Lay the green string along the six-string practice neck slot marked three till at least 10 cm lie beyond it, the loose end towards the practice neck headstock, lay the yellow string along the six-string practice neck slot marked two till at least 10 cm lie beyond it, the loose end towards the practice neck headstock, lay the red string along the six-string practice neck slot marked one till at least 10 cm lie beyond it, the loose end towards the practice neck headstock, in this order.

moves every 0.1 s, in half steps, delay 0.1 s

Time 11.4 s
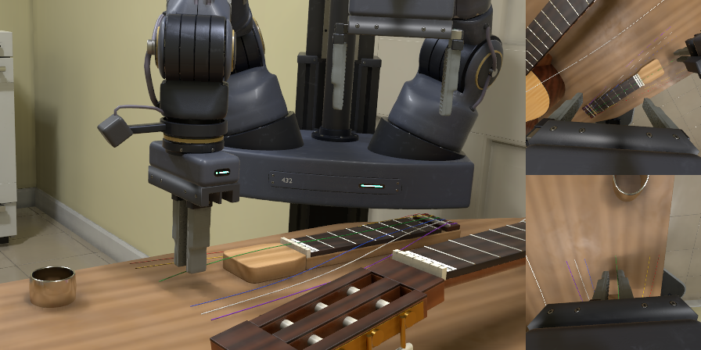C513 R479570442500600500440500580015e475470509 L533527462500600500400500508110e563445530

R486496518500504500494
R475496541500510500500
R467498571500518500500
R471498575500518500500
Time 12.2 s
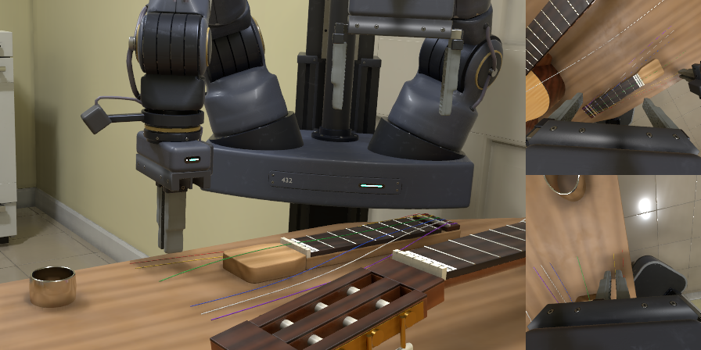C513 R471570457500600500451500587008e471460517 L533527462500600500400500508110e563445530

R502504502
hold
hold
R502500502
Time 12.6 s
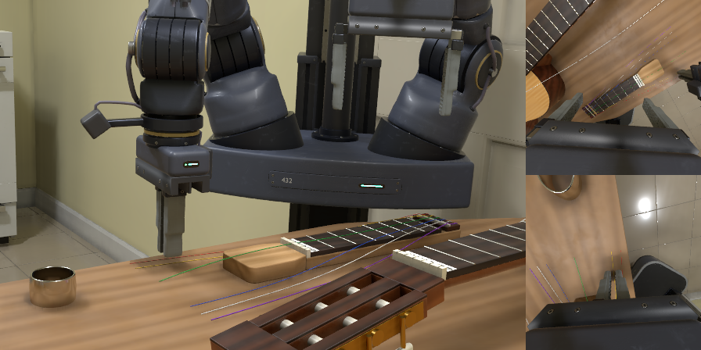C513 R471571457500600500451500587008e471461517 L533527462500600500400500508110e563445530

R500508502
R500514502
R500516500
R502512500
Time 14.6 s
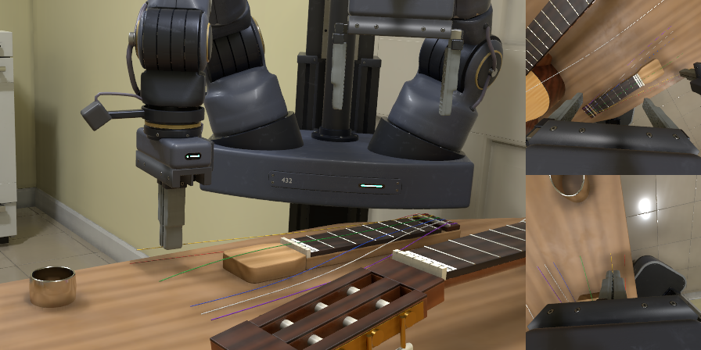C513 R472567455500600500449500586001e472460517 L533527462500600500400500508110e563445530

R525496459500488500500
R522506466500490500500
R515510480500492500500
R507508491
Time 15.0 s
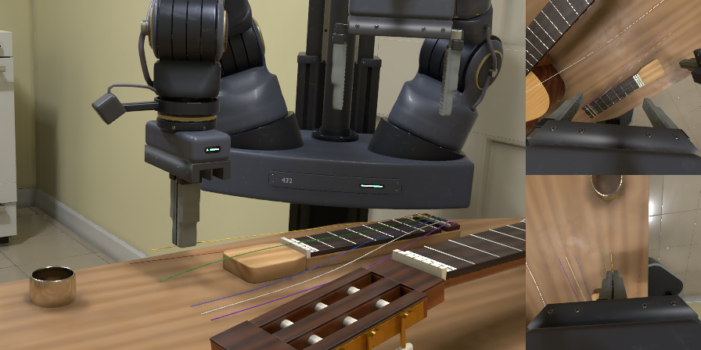C513 R477566447500600501443500582001e474465513 L533527461500600500400500508110e563445530

R502504498
R500500500498500502500
hold
hold
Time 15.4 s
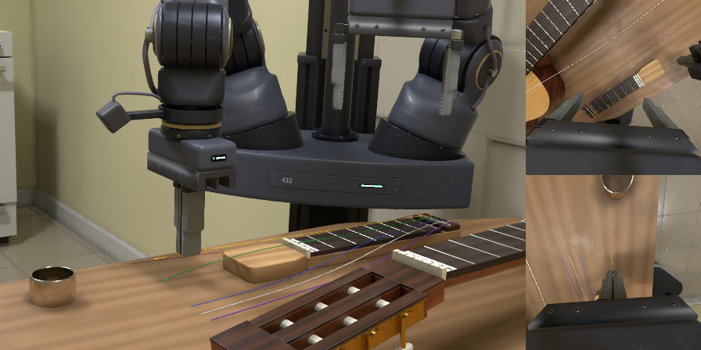C513 R478567445500600500441500581001e475466512 L533527462500600500400500508110e563445530

hold
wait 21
R502502500
R502506498500498500500
R504508497
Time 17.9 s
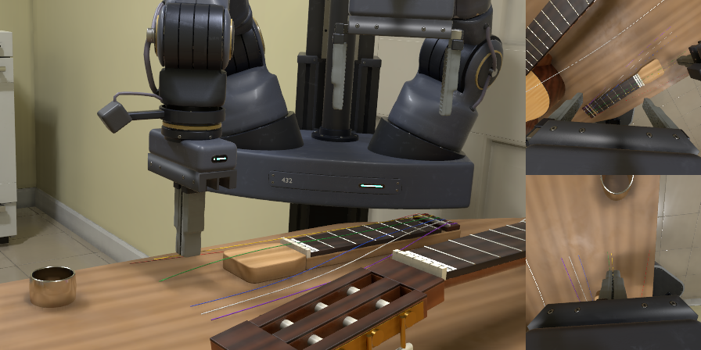C513 R478567445500600500441500581001e475466512 L533527462500600500400500508110e563445530

R505508495500498500500
R504508498
R502506504
hold
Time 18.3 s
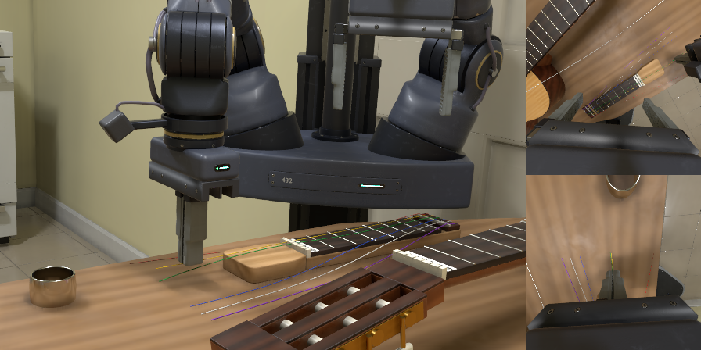C513 R479569444500600500440500580001e475468510 L533527461500600500400500508110e563445530

hold
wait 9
R502498500500498500500
R502498498500496500514
hold
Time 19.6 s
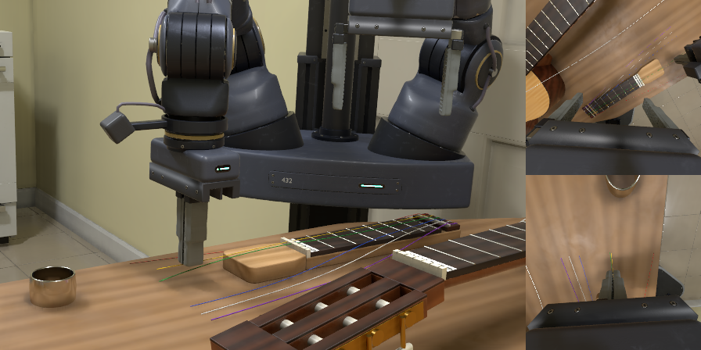C513 R479569444500600500439500579001e475468510 L533527462500600500400500508110e563445530

hold
hold
R500498500
R495498495
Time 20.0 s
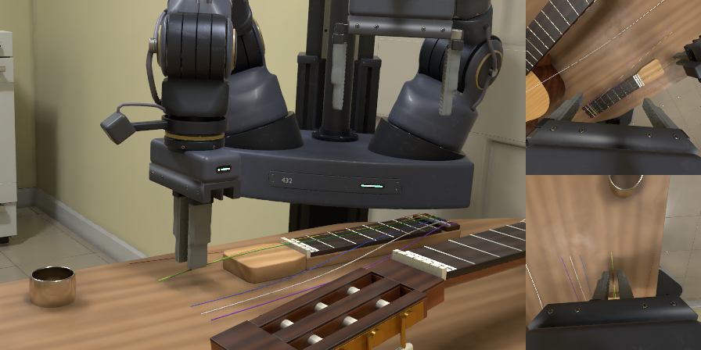C513 R479570444500600500439500579015e475468510 L533527462500600500400500508110e563445530

R491498493
R493498495
hold
hold
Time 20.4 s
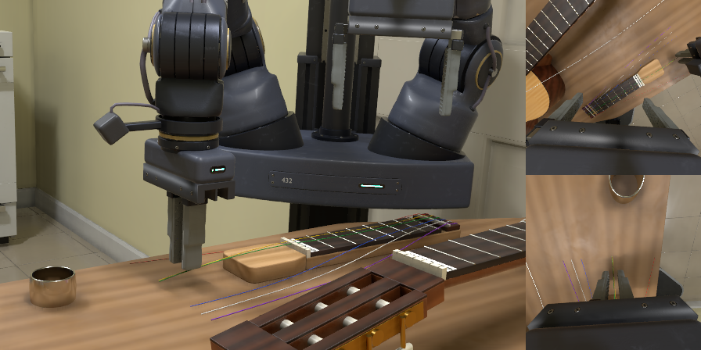C513 R477569443500600500439500579015e475469510 L533527462500600500400500508110e563445530

R493498509500502500500
R486496518500504500493
R477496538498510500500
R473498557500516500500
R471500569500518500500
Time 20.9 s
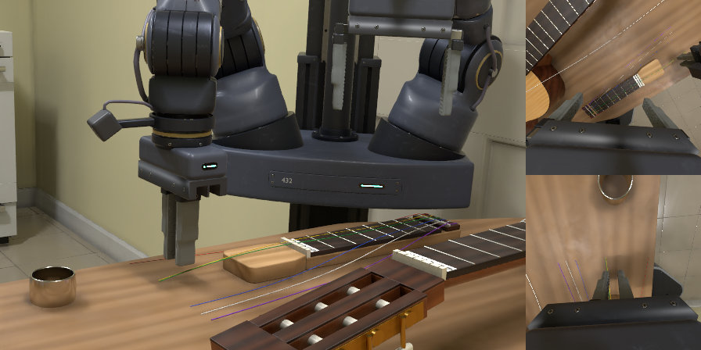C513 R475569446500600500441500581015e473466512 L533527461500600500400500508110e563445530

R476502566500516500500
R482502550500512500500
R490500533500508500500
R496504516
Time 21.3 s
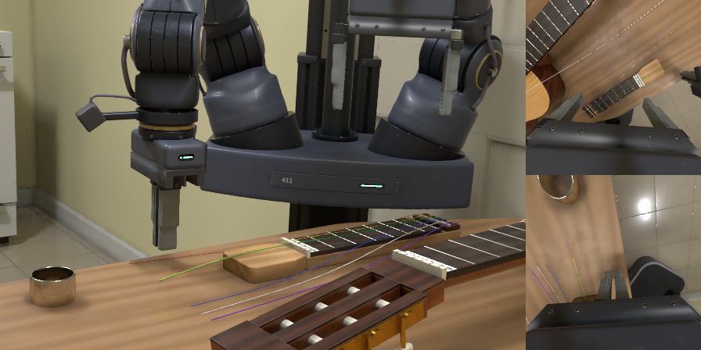C513 R469570459500600500451500587006e470459518 L533527462500600500400500508110e563445530

R499508506
hold
R502502502
hold
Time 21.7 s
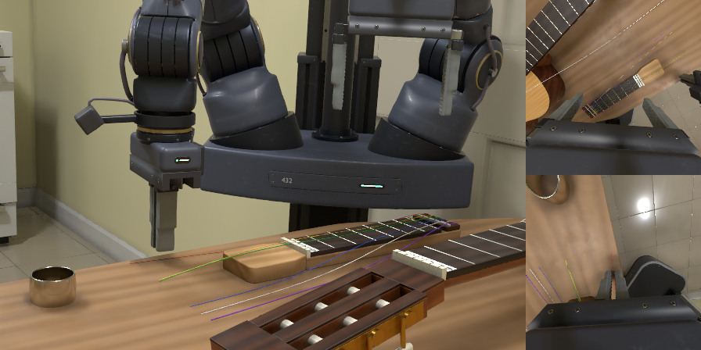C513 R469571461500600500452500588006e470459519 L533527461500600500400500508110e563445530

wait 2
R500508502
R500516502
R500518502
R502510500
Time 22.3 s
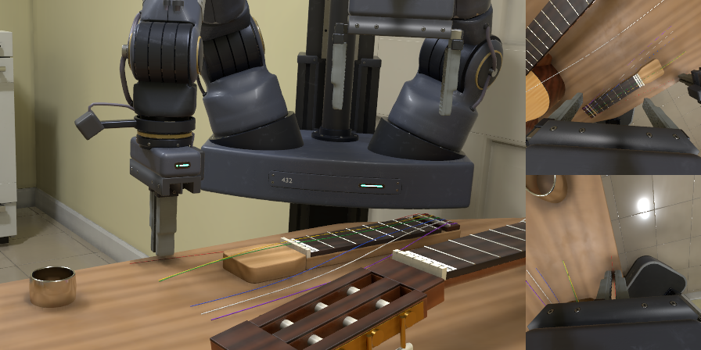C513 R469573461500600500452500588006e470460518 L533527462500600500400500508110e563445530

R502506502
hold
R500500502500500500497
hold
hold
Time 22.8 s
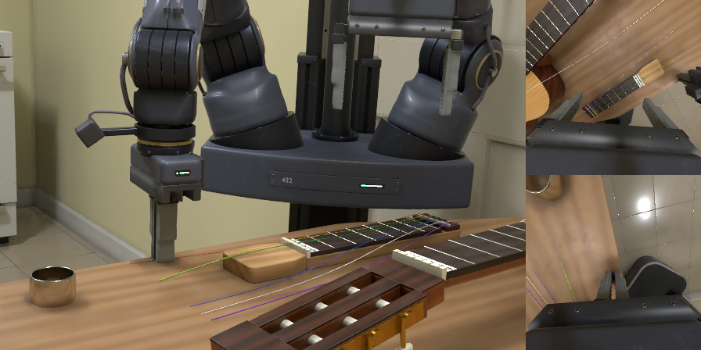C513 R469575461500600500452500588006e470461517 L533527462500600500400500508110e563445530

hold
hold
hold
hold
R500486500
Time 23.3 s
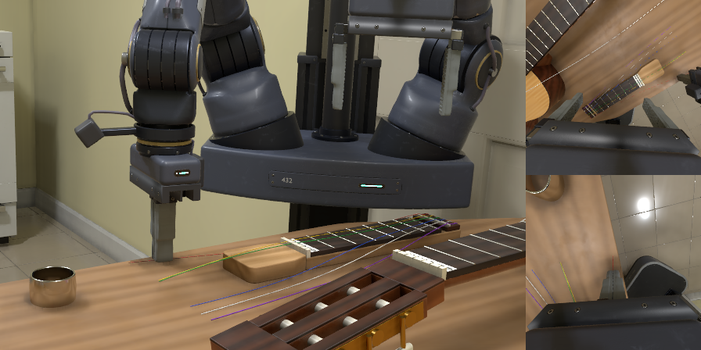C513 R469575461500600500452500588000e470461517 L533527462500600500400500508110e563445530

R500472496
R506456487500496500500
R511452477500492500500
R521460458500488500500
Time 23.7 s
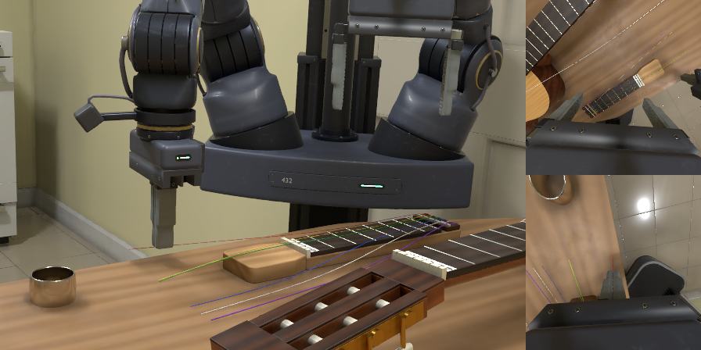C513 R469569459500600500451500587000e470459518 L533527462500600500400500508110e563445530

R528478449500486500500
R532496450500486500500
R527506461500488500500
R517510476500492500500
